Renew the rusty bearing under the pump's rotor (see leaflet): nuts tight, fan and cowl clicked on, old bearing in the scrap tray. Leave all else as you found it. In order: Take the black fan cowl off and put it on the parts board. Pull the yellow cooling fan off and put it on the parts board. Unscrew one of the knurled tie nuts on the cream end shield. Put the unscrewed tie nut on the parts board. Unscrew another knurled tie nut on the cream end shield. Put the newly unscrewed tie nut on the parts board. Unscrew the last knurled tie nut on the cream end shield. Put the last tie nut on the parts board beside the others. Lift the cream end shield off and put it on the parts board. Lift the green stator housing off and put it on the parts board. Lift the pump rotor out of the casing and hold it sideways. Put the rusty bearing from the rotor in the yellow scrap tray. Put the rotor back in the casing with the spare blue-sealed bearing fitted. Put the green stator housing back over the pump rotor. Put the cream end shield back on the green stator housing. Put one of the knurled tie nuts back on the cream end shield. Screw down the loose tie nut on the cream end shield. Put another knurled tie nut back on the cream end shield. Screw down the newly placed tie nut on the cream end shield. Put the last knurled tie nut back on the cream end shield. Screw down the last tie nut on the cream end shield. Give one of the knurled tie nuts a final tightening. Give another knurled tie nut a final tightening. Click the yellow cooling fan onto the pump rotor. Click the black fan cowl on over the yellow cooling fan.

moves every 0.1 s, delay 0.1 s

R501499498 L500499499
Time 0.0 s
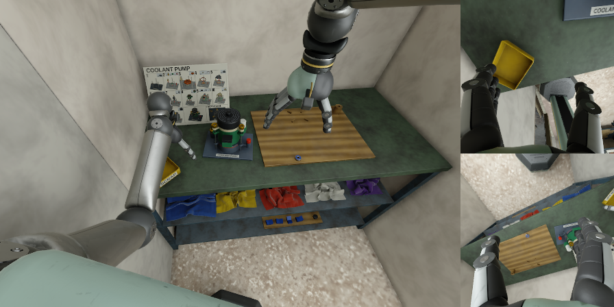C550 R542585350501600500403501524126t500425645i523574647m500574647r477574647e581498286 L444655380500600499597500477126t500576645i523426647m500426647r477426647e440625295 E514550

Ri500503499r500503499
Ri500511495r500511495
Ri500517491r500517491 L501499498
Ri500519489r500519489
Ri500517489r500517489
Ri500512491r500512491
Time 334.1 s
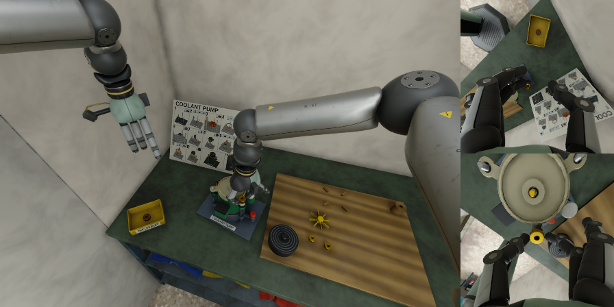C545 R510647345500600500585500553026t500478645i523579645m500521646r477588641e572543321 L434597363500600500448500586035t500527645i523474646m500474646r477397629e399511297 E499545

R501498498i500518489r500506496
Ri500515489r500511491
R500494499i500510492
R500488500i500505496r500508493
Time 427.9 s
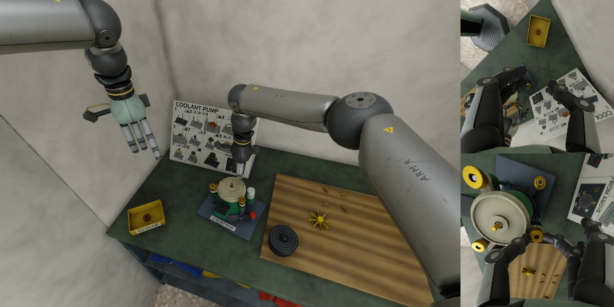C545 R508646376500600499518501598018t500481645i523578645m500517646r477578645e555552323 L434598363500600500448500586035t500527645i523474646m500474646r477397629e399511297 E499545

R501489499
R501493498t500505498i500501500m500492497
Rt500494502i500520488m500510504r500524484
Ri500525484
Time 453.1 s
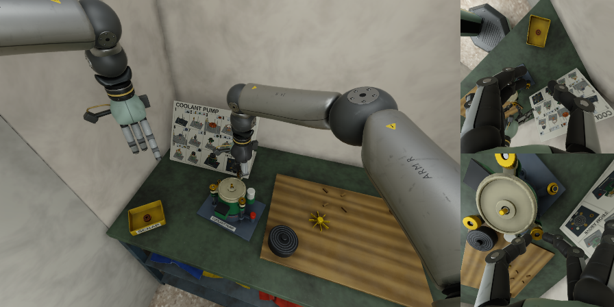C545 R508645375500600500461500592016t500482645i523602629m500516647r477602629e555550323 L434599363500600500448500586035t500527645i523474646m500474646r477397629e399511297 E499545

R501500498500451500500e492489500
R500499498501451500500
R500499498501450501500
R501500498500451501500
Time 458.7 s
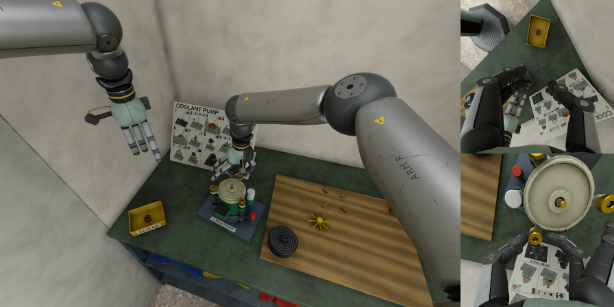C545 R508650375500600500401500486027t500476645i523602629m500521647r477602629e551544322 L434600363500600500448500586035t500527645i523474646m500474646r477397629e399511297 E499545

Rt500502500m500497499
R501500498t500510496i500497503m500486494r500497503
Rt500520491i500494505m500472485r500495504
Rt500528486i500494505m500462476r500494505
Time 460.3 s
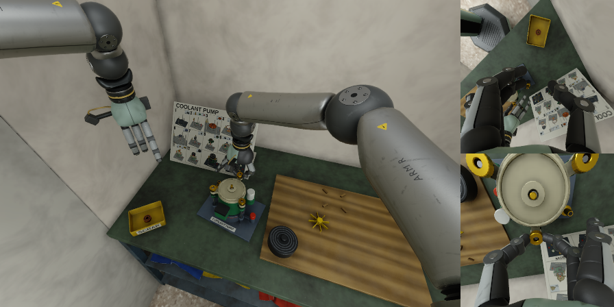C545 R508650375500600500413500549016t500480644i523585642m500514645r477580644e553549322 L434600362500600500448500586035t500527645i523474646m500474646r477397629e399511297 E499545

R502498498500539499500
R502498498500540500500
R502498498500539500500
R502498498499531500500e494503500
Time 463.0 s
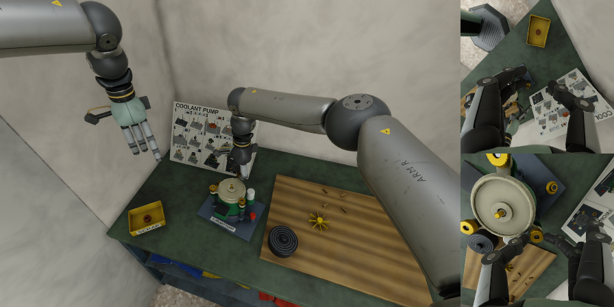C545 R508647376500600500474500596023t500477644i523585643m500518646r477578645e554553322 L434599362500600500448500586035t500527645i523474646m500474646r477397629e399511297 E499545

Ri500509494m500502501r500512494e497496500
R502499499t500501501m500503501r500514492
Ri500512491r500514492
Ri500510492r500513491
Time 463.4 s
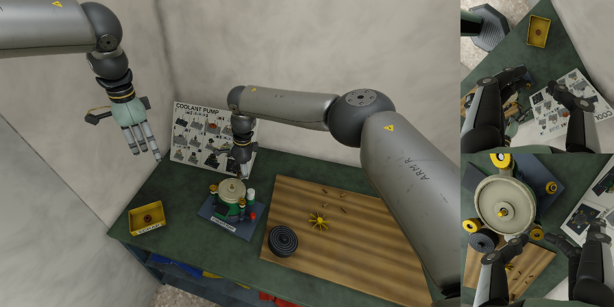C545 R508646376500600500474500596025t500477644i523591639m500520646r477589639e555551323 L434599363500600500448500586035t500527645i523474646m500474646r477397629e399511297 E499545

Rm500502500r500511492
R499494497500494500500t500498500i500506494m500503500r500507494
R497488495500485500500i500504497m500502500
R493487493500473500500r500502498
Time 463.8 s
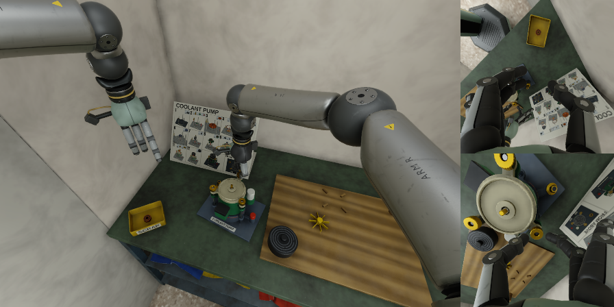C545 R507645375500600500467500595028t500477645i523598633m500522646r477601631e555550322 L434599362500600500448500586035t500527645i523474646m500474646r477397629e399511297 E499545

R490492491500462500500i500504496
R488496490500456501500i500503497
R489498491500455501500
R491499492501455500500e489489498
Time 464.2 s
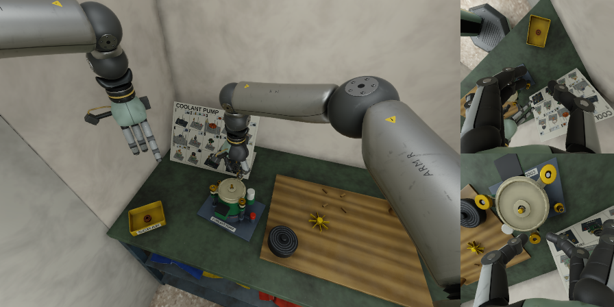C545 R503642372500600500421500562030t500475645i523602630m500523646r477602629e553545322 L434599363500600500448500586035t500527645i523474646m500474646r477397629e399511297 E499545

R491500492501454500500e486486497
R492500493500454501500
R492500493500454501500
R492501493501454500500
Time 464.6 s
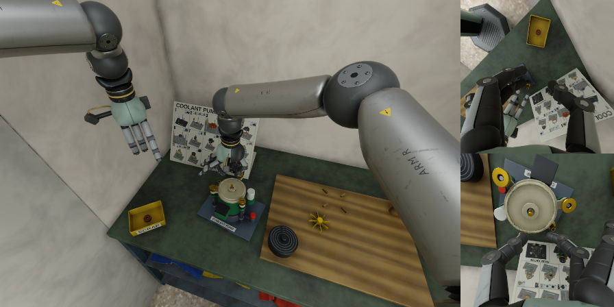C545 R499642370500600500400500497030t500475645i523602629m500523646r477602629e549539321 L434599363500600500448500586035t500527645i523474646m500474646r477397629e399511297 E499545

R493500493501454500500e491496498
R493500493500454501500e492501499
R493501493500454501500e494504500
R493502493501454500500e494505500
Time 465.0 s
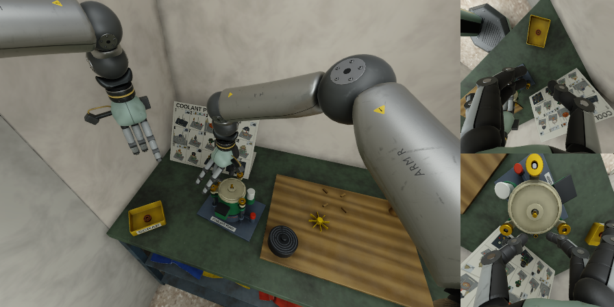C545 R495643367500600500426500433030t500475645i523602629m500523646r477602629e546537320 L434599363500600500448500586035t500527645i523474646m500474646r477397629e399511297 E499545

R492502492501454500500e492503499
R491501492500455500500e490501498
R491501493500455500500e492504499
R491502492501455501500e491503499
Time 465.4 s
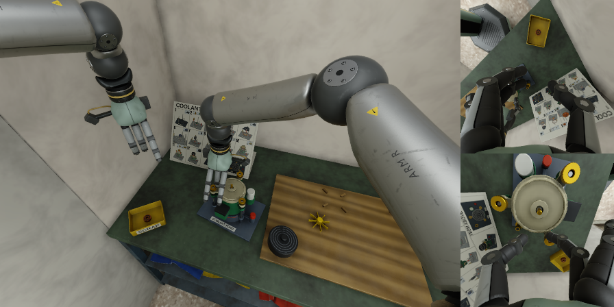C545 R491644364500600500485500401030t500475645i523602629m500523646r477602629e543537320 L434599363500600500448500586035t500527645i523474646m500474646r477397629e399511297 E499545

R490503491501455501500e491504499
R489502491501458500500e489507499
R488503490500463500500e489508499
R491503492500475500500e491506499
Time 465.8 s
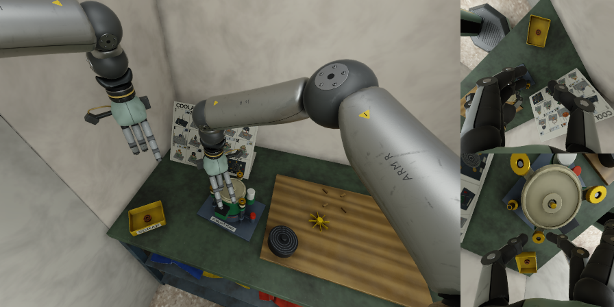C545 R486645361500600500548500412030t500475645i523602629m500523646r477602629e540538320 L434599363500600500448500586035t500527645i523474646m500474646r477397629e399511297 E499545

R497501496500490500500
R501499498
R502499498500500501500
hold
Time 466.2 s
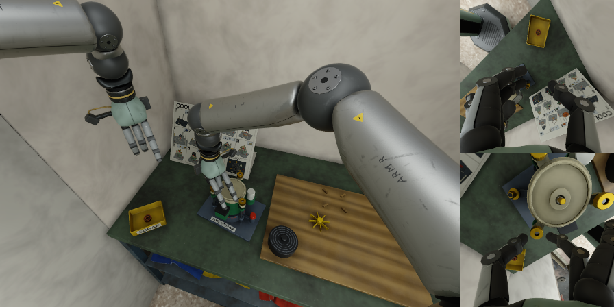C545 R484646360500600500561500421030t500475645i523602629m500523646r477602629e538539319 L434599363500600500448500586035t500527645i523474646m500474646r477397629e400511297 E499545

hold
R501501499
R501505499
R501507499
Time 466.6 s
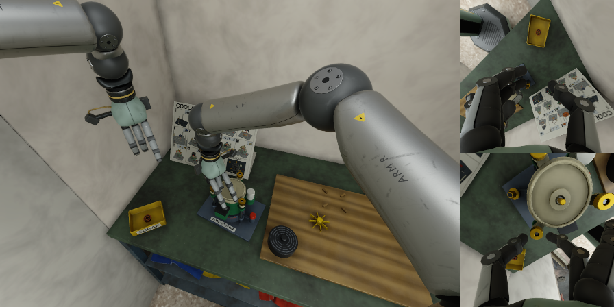C545 R484647360500600500561500421030t500475645i523602629m500523646r477602629e539539319 L434599363500600500448500586035t500527645i523474646m500474646r477397629e399511297 E499545

R501507499
R502505499e499510501
hold
hold
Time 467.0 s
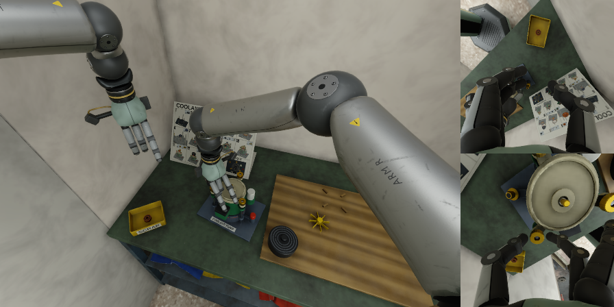C545 R484650360500600500561500421030t500475645i523602629m500523646r477602629e538542320 L434599363500600500448500586035t500527645i523474646m500474646r477397629e400511297 E499545

hold
Rt500501500
Rt500504500m500497500
Rt500505500m500495500
Rt500505500
Rt500505500m500495500
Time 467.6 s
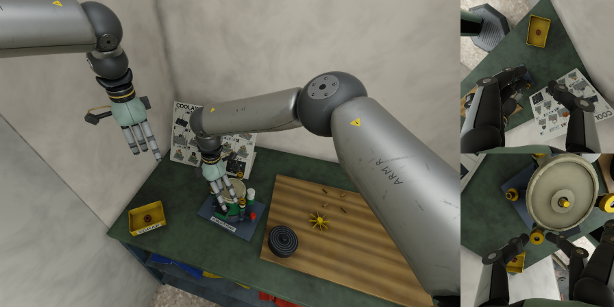C545 R484650360500600500561500421025t500478645i523602629m500521646r477602629e539542320 L434599363500600500448500586035t500527645i523474646m500474646r477397629e400511297 E499545

Rt500502499m500498499
Rt500512495i500497503m500482492r500497503
Rt500522490i500494505m500467483r500494505
Rt500528486m500460476
R501499498i500494505r500494505
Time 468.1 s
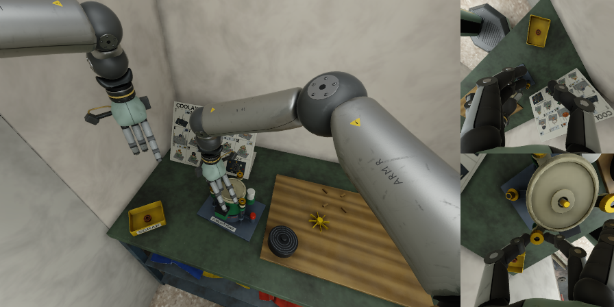C545 R484650360500600500561500421019t500480645i523600631m500517646r477600631e539542320 L434599363500600500448500586035t500527645i523474646m500474646r477397629e400511297 E499545

Rt500528486i500494505r500494505
Rt500525488i500493505m500465481r500493505
Rt500521491i500493505m500470485r500493505
Rt500524489m500467482
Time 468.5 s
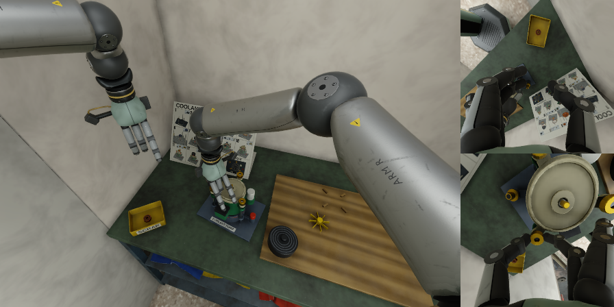C545 R484650360500600500561500421018t500481644i523593637m500516645r477593637e539543320 L434599362500600500448500586035t500527645i523474646m500474646r477397629e399511297 E499545

Rt500526487i500495503m500463478r500495503
R501499498500510500500t500527486m500461477
R501499498500525499500
R501498498500536499500i500497502r500497501
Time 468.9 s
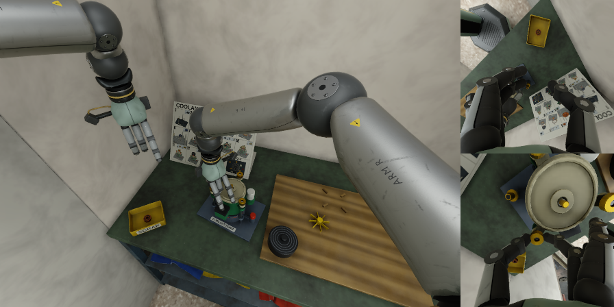C545 R484650360500600500557500418017t500481644i523587641m500516645r477587641e539543320 L434599362500600500448500586035t500527645i523474646m500474646r477397629e399511297 E499545

R501498499500539500500i500497502m500462477r500497501
R502499499500539500500t500524489m500466481r500496502
R502498499500539500500t500518492m500473487r500494503
R502498499500538500500t500512496m500482493r500493503
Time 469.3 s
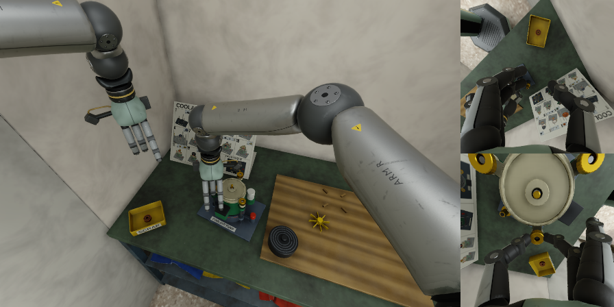C545 R484650360500600500504500400016t500482644i523584643m500516645r477583643e540548321 L434599363500600500448500586035t500527645i523474646m500474646r477397629e399511297 E499545

R501499499500538500500r500496502
R501499499500539500500t500515495i500501499m500478490r500498501
R502499500500539500500t500518493m500474487e498505500
R502499499500529499500t500521491m500470484
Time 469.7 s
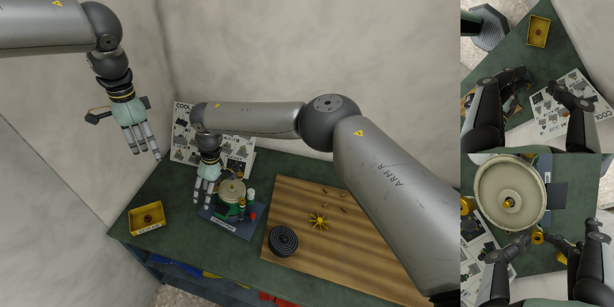C545 R484650360500600500449500414017t500481644i523583643m500516646r477578645e542553321 L434599363500600500448500586035t500527645i523474646m500474646r477397629e399511297 E499545

R501499499500513500500t500523489i500498501m500466481e496499499
R501499499500499500500t500525488m500462478 L501499499
hold
hold
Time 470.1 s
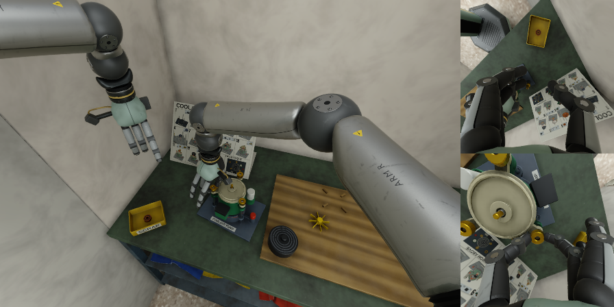C545 R484650360500600500431500428017t500482644i523583643m500517646r477577646e542552321 L434599363500600500448500586035t500527645i523474646m500474646r477397629e400511297 E499545

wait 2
Rt500522489m500466481
Rt500510496m500483493
Rt500499500m500499500
Rm500501500
Rt500499500
hold
Rt500498500m500500499
hold
Rt500498500
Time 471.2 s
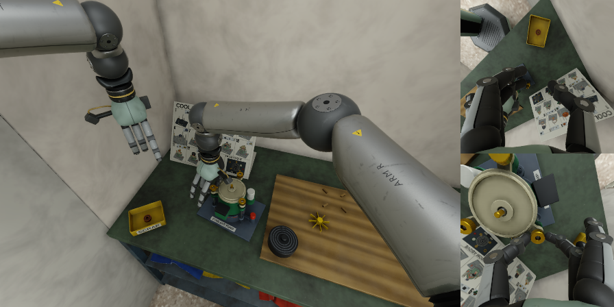C545 R484650360500600500431500427023t500479644i523582644m500520646r477577646e541552321 L434599363500600500448500586035t500527645i523474646m500474646r477397629e400511297 E499545

hold
R502499498
hold
R502498498t500499500
R502494498
R502489499
R501489499
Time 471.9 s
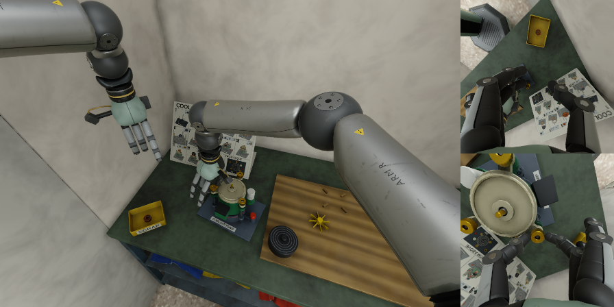C545 R484648360500600500431500427024t500478644i523582644m500520646r477577646e542551321 L434599363500600500448500586035t500527645i523474646m500474646r477397629e400511297 E499545

Ri500509495m500501501r500511495
Ri500512492r500514492 L501499498
Ri500515490r500514492
Rt500498500i500512491m500501500r500514490
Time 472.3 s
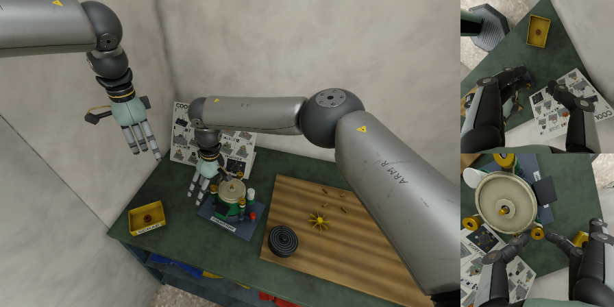C545 R484646360500600500431500427025t500478644i523590639m500521646r477588640e542550321 L434599363500600500448500586035t500527645i523474646m500474646r477397629e400511297 E499545

R502493498i500510492m500502500r500513490
R503485497500498501500e504488501
R513482492501494501500i500504496r500507494e517483502
R526483485501489500500r500503497e532482503
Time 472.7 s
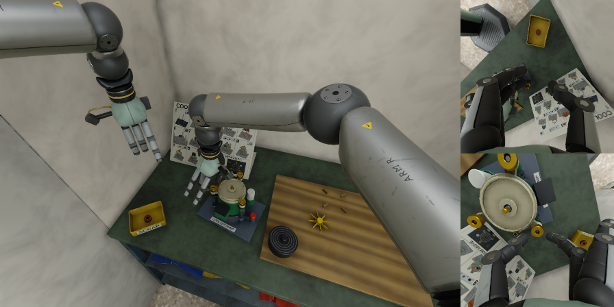C545 R485644359499600500433500426029t500476644i523599632m500523647r477600631e543548321 L434600363500600500448500586035t500527645i523474646m500474646r477397629e400512297 E499545

R537490479500483500500e540486502
R542498477500479500500i500503498r500501499e543490500
R539507478500480500500e539495498
R534511480500484500500i500504496
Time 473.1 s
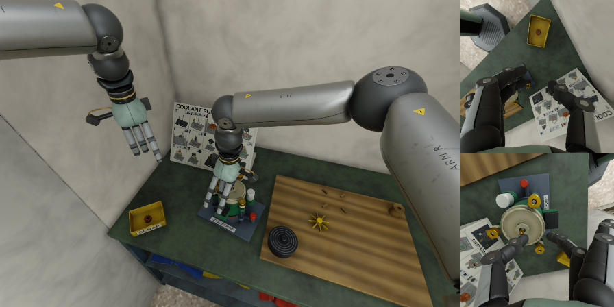C545 R500641351500600501455501411029t500476644i523600632m500523647r477602629e560541322 L434600363500600500448500586035t500527645i523474646m500474646r477397629e399512298 E499545

R525513485500489500500i500502498
R516512490500494500500
R507507495
R502502498
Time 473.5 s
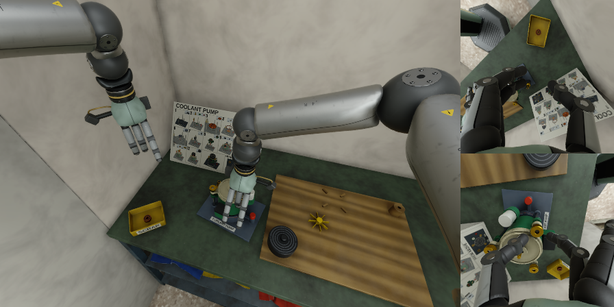C545 R509646346499600501468501405029t500476644i523603629m500523647r477603629e572542321 L434599363500600500448500586035t500527645i523474646m500474646r477397629e399511297 E499545

hold
hold
R501504498499499499500
R501508498499498499500
